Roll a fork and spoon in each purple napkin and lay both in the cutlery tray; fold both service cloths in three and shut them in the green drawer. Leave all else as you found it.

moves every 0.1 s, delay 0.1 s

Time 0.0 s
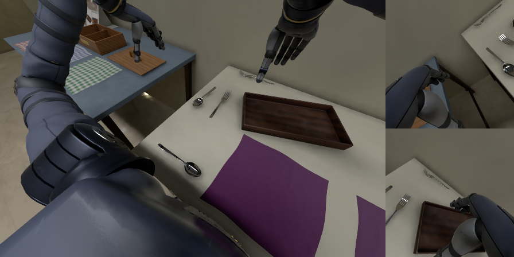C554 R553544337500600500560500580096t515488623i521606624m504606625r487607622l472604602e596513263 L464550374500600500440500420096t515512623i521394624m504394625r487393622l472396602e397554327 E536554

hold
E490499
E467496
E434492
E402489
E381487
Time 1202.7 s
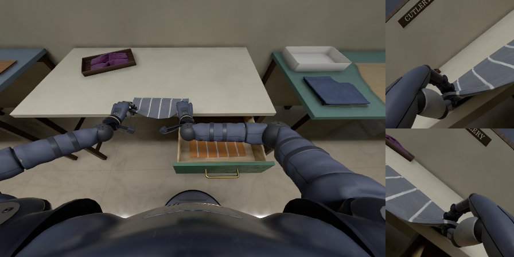C557 R486631368491582556487443581000t517540624i526555625m509556625r490543556l478542551e573593307 L422631368506582557491557419000t516458623i523444625m507445624r490457556l478458551e370571266 E500557

R501479510493500499500 L500479510494500501500
R501479509493499499500e501482510 L500480509493500501500
R500480508493499499500e500482510 L500480508493500501500
R500480509494500499500e498484509 L500480508493500500500
R500481508494500499500 L499481508493500500500
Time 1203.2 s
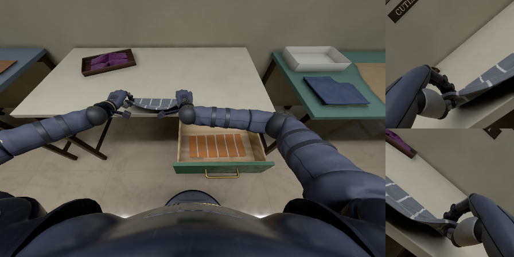C557 R487620373492589545486454588000t517540624i526555625m509556625r490543556l478542551e573585312 L421620373505589546490546412000t516458623i523444625m507445625r490457556l478458551e369563269 E500557

R500481508493500499500 L499482508493500501500
R500482508494500499500 L500482508494500501500e502486510
R501483508495500499500 L500482507494500501500e502486509
R501483507495500499500 L500483507494500501500e502488508
R500483506494500499500 L500484506494500500500e502490507
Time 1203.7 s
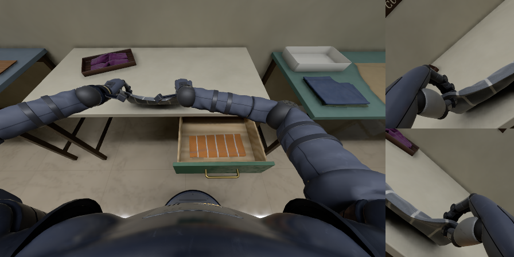C557 R487611377494594535485465592000t517540624i526554625m509556625r490543556l478542551e572577315 L421610377504594535489535407000t516458623i523444625m507445625r490457556l478458551e370556274 E500557

R500484506494500499500 L500483506495500500500e502488507
R500484507495500499500 L500484506495500501500e503490508
R500485506495500499500 L500484506494500501500
R500488504496500499500 L500488504495500500500
R500495502
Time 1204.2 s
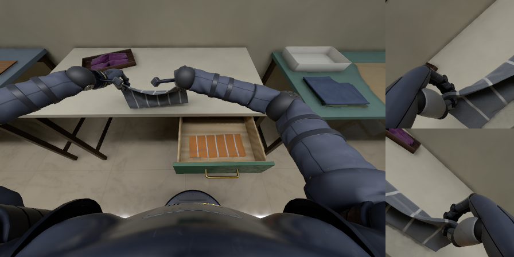C557 R487602380496597525484475596000t517540624i526554625m509556625r490543556l478542551e570570318 L421602380503597525489525404000t516458623i523444625m507445625r490457556l478458551e371550278 E500557

R500498501 L500499500
hold
hold
hold
hold
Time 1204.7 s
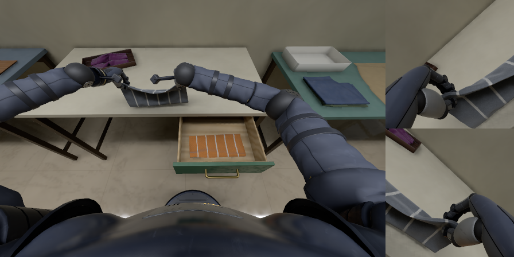C557 R487602380496597524484476596000t517540624i526554625m509556625r490543556l478542551e569569319 L421601380503597524489524404000t516458623i523444625m507445625r490457556l478458551e372550279 E500557

hold
hold
hold
hold
hold
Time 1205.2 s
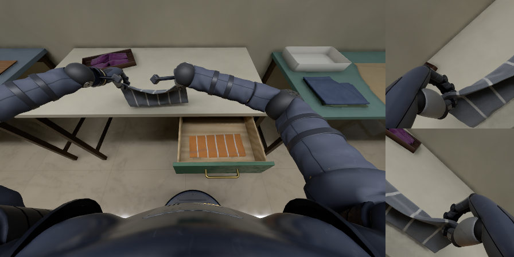C557 R487602380496597524484476596000t517540624i526554625m509556625r490543556l478542551e569569319 L421601380503597524489524404000t516458623i523444625m507445625r490457556l478458551e372550279 E500557

hold
hold
hold
hold
R505495496499501500500 L503495497
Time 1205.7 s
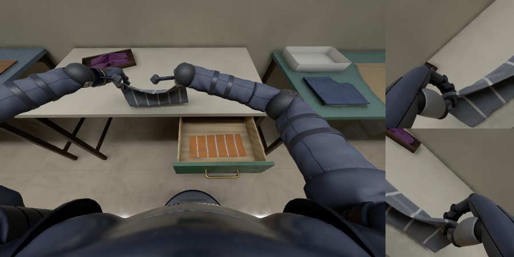C557 R487602380496597524484476596000t517540624i526554625m509556625r490543556l478542551e569569319 L421601380503597524489524404000t516458623i523444625m507445625r490457556l478458551e372550279 E500557

R510491493 L507491494
R514490492 L511490492499499501500
R517492492499501500500 L514491491
R520494492 L517493491
R522495490 L519496491499499500500
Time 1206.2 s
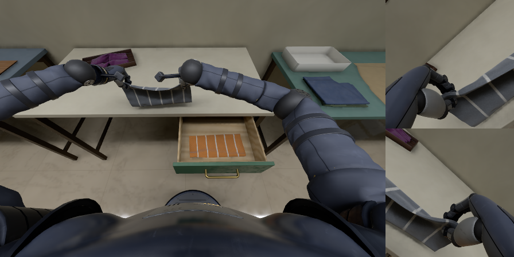C557 R493598377496597523486477596000t517540624i526554625m509556625r490543556l478542551e575568318 L426597376502597523490523403000t516458623i523444625m507445625r490457556l478458551e371549279 E500557

R526497489499500499500e525497494 L523498489
R532499488e531497491 L529499487e505498510
R540500486500501500500e537498486 L537499486
R546500484 L544499485
R549500484 L548500484
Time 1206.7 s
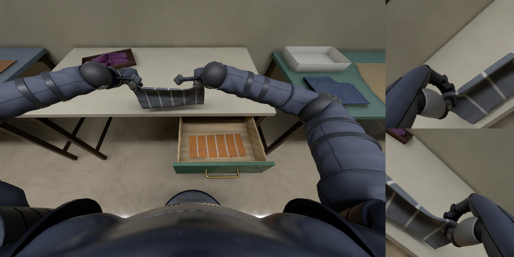C557 R511596369497597523487477596000t517540624i526554625m509556625r490543556l478542551e591567313 L443596369502597523490523403000t516458623i523444625m507445625r490457556l478458551e375548284 E500557

R550500485 L549501484
R550500485 L549500485500499500500
R550500486e541491466 L549500486e531500532
R550500486e540490462 L549500486e535499532
R550500486499501500500e536490460 L549500486e538501531
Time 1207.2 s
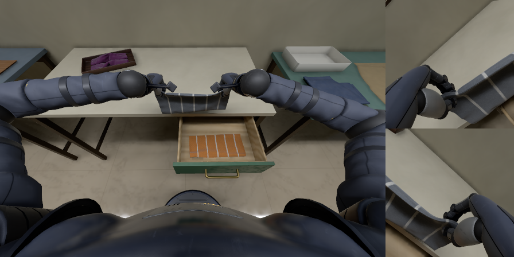C557 R538596361497597523487477596000t517540624i526554625m509556625r490543556l478542551e615566296 L470596361502597523491523403000t516458623i523444625m507445625r490457556l478458551e387550300 E500557

R548500488e531487460 L548500487e539503530
R544500489 L545500489e541502526
R539501491 L539502491500499500500
R533503494501500500500 L533504493
R527508496502501500500 L526508496501499500500
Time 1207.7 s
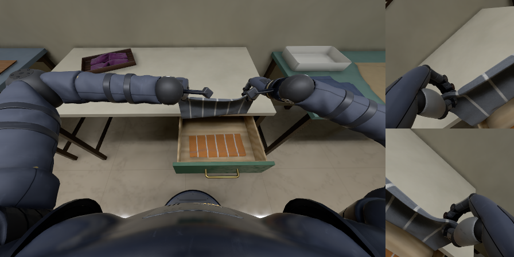C557 R562596355497597522488478597000t517540624i526554625m509556625r490543556l478542551e631559274 L495596354501597523492523403000t516458623i523444625m507445625r490457556l478458551e409551315 E500557

R522513496 L521513497502499500500
R516517498502501500500 L515517498503500500500
R511520499502501500500 L510520499503500500500e513509503
R505521500502501500500 L505521500
R501521502502501500500 L501522501502500499500
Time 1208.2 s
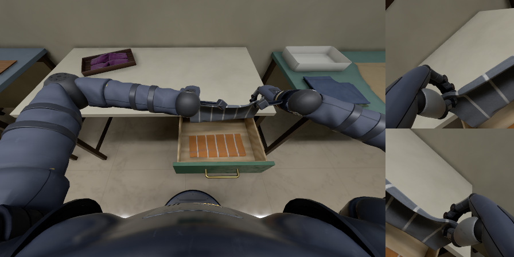C557 R572605353497597526489474596000t517540624i526554625m509556625r490543556l478542551e636558263 L504605353501596527493527404000t516458623i523444625m507445625r490457556l478458551e421556319 E500557

R499523503502500500500 L499523502502500499500
R499524504503500500500 L498523504502500500500
R500524504 L499524504502500500500
R500524503502500500500 L500524503502500500500e503512498
R500523502503500500500 L500523503503500500500e502511498
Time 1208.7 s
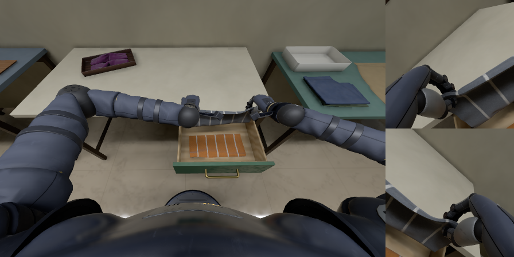C557 R572618355497595530490470595000t517540624i526554625m509556625r490543556l478542551e635563264 L504618355502595530493530405000t516458623i523444625m507445625r490457556l478458551e422564318 E500557

R500522502 L499522502503500500500e503511498
R500521501502500500500 L499521501502500500500
R501520500502500500500 L500520500502500500500
R500519500502500501500e498506501 L500519500502500499500
R500518500503500501500 L499518500502500500500
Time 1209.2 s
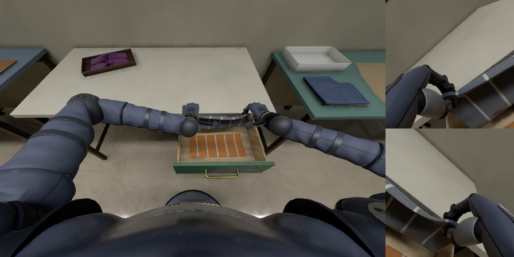C557 R572631356497594534490466594000t517540624i526554625m509556625r490543556l478542551e633569264 L504631356502594534494534406000t516458623i523444625m507445625r490457556l478458551e423571317 E500557

R500517500503500500500 L499518500503500500500
R500516499502500500500 L500516500
R500510499 L500510500501500500500
hold
hold
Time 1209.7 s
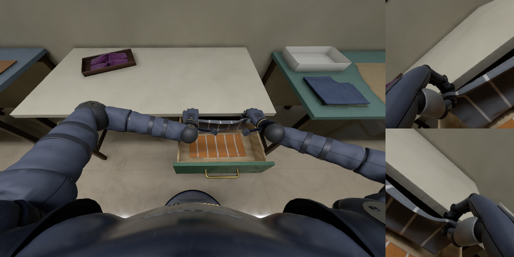C557 R572638356496593537490463592000t517541624i526554625m509556625r490543556l478542551e632574264 L504638356502593537493538408000t516458623i523444625m507445625r490457556l478458551e425577315 E500557

hold
hold
hold
R500499501
hold
R500499500
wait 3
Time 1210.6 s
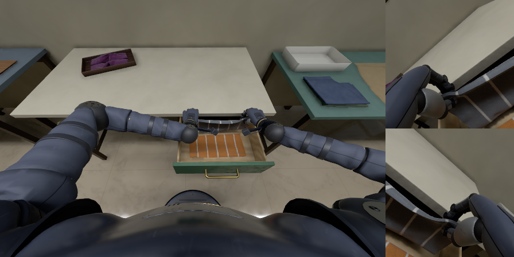C557 R572638356496593537490463592000t517541624i526554625m509556625r490543556l478542551e632574264 L504638356502593537493538408000t516458623i523444625m507445625r490457556l478458551e425577315 E500557

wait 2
R499504497 L498504497e500500500
R498508494499500500500 L498509494499500500500e500502499
R498511493 L498511493e501505498
R499512492499500499500 L499512492499500500500e501506498
R499513491498500499500 L499513491498500500500
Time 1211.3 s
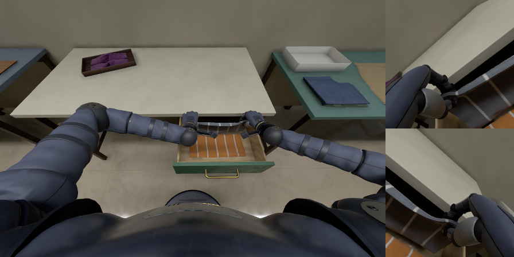C557 R571642354496593536490464593000t517541624i526554625m509556625r490543556l478542551e631575264 L503642354502593537493537407000t516458623i523444625m507445625r490457556l478458551e425578315 E500557

R500514490498500500500 L500513490498500500500
R500513488498500500500 L500513489498500500500
R500511487498500500500 L500512487498500500500
R501511486497500500500 L500511486498500501500
R501510485 L500510485497500501500
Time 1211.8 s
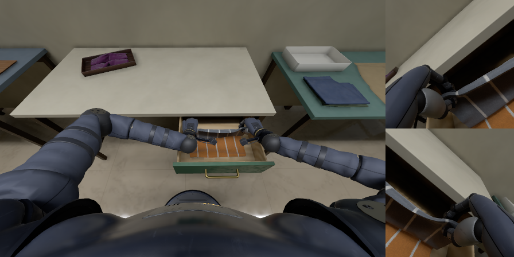C557 R571649347496595532490468594000t517540624i526554625m509556625r490543556l478542551e631577262 L503649348502594533493533406000t516458623i523444625m507445625r490457556l478458551e425582313 E500557

R500510485498500499500 L500510485497499500500e502505498
R500510486497500499500 L500510485498499500500e503505498
R501511486497500500500 L501510486497500500500
R501511486497500500500 L501510486496500500500
R500510486496500499500 L500511486496500500500
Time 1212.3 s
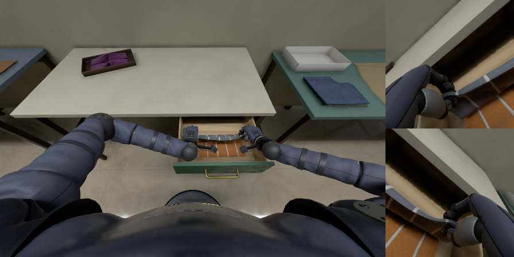C557 R571655339497596527490472596000t517540624i526554625m509556625r490543556l478542551e632577259 L504655339502596528494528404000t516458623i523444625m507445625r490457556l478458551e426586311 E500557

R500510487496500499500 L500511487496500501500
R500510488496500500500 L500510488496500501500
R501510488496500500500 L500510488497500500500
R501510489496500499500 L500510489497500500500e502504498
R500510490497500499500 L500510490496500500500e502502499
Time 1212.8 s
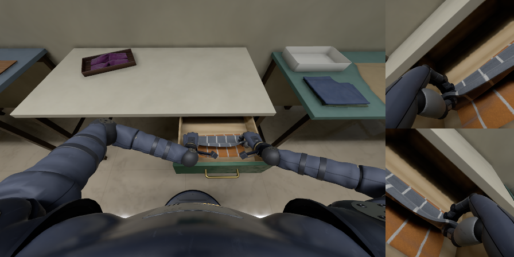C557 R572661332498598520489480597000t517540624i526554625m509556625r490543556l478542551e632578257 L504661332501598521494521402000t516458623i523444625m507445625r490457556l478458551e427590309 E500557

R500510491497500500500 L500510491496500500500
R500509492497500500500 L500509492497500500500
R500505495 L500505496
hold
L500500500
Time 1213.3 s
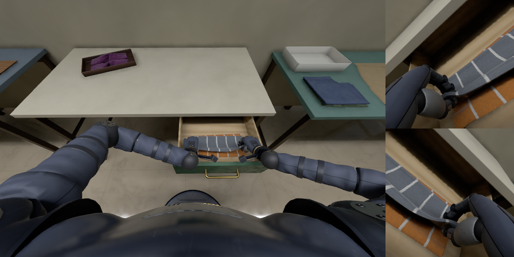C557 R571665328498599516489484598000t517540624i526554625m509556625r490543556l478542551e632579257 L504666328501599516494516401000t516458623i523444625m507445625r490457556l478458551e428592308 E500557

hold
R500500500
R500502499 L499501500
R500503499t502528486i494485494 L499502499
R500502499499500500500t500515493i496495498m498496497r500499502l500499501 L500502499t501487494i499504498m498503497r500501502l500501501
R500500500t499490500i499513501m498514500r500498507l500499503 Lt499512501i500486501m499485500r500501504l500501503
Rt499471501i500525500m498526501r500498506l501497506 L500500500499500500500t499531502i500473501m499479501r500503507l501503506
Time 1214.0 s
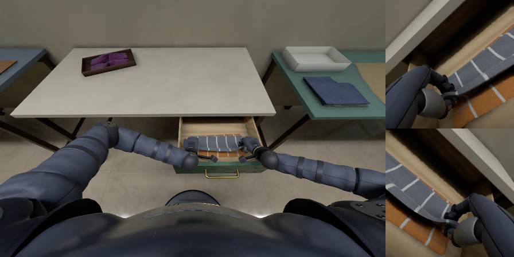C557 R571666328498599515489485598000t516541623i524555626m508556624r490542557l478541552e631579257 L504666328501599516494516402000t516458622i523443625m506443624r490458557l478459552e428593308 E500557

Rt499466501i500524500m498524501l501498507 Lt499535502i500475501m500474501r500502507l501502507
Rt499478500i499518499m499516500r500500502 Lt500522500i500484499r500501505
Rr500500502 Lm500492500
R500499499499500500500r500500502 Li500498500r500500502
Ri500501500r500500502 Lr500500501
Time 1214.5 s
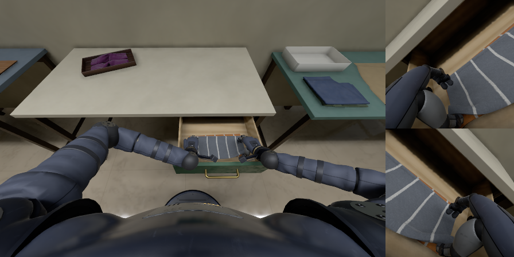C557 R572666328498599515489485598059t515509624i523584625m506584625r490541564l479539559e631579257 L504666328501599515494515401060t515491624i523415625m506416625r490460565l479461559e428592308 E500557

Rr500500502 L499499499499500500500
Li500501500
hold
Rt500497500i500504500m500504500 Lt500504501i500496500m500496500
R500499500498500499500t500493500i500507500m500507500 L500499500499500500500t500507501i500493500m500493500
R500498500 L500498500498500500500
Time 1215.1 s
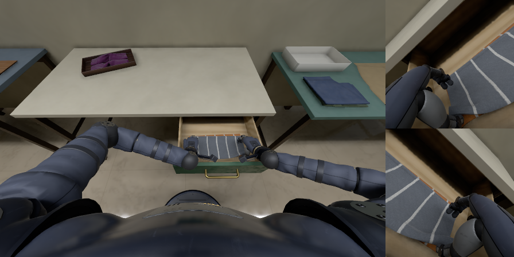C557 R572666327498599514489486598062t515508624i523585625m506585625r490541566l479539559e632579257 L504666328501599514494514401062t515492624i523415626m506415625r490460566l479461559e427592308 E500557

R500497500498500500500 L500497500497500500500
R500496499498500500500t500497500i500502500m500502500 L500496500t500502500i500497500m500497500
R500493500i500502500m500502500 L500493500499500501500
R500490500m500502500 L500490500
R500486501 L501487500e499492505
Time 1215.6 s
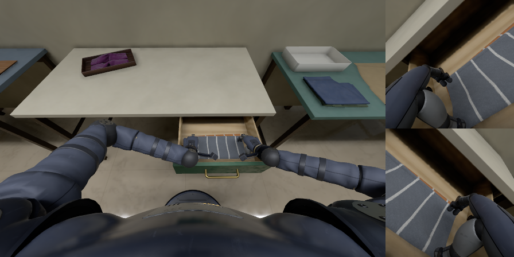C557 R572664327499599511489489599076t515501624i524592625m506592625r490541566l479539559e632577258 L504664328500599511494511401077t515499625i524407626m506407625r490460566l479461559e427591309 E500557

R499485502 L500485501e498491506
R499490501 L500490501
hold
R500499500 L500499500
hold
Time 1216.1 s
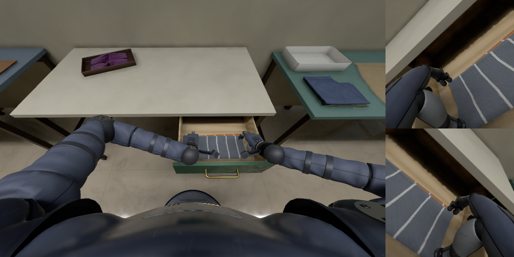C557 R572658328499599511489489599077t514500624i524593625m506593625r490541566l479539559e633574257 L504658328500599511494511401078t515499625i524407626m506407625r490460566l479461559e426588310 E500557

R500497501t501506500i500496500m500496500 L500497500t500498500i500503500m500504500
R500482505504500500500t501514500i500488500m500488500e503490500 L500485502503500499500t500497500i500504500
R500467508508500501500i500488500m500488500 L499472504506500499500
R499462508509500501500t500505500i500498500m500498500 L498468504507500500500t500497500i500501500m500502500
R498463507509500501500t500513499i500494500m500495499r500500498l500501499 L498468504508500500500t500488500i500505500m500506499r500499498l500499498e498487507
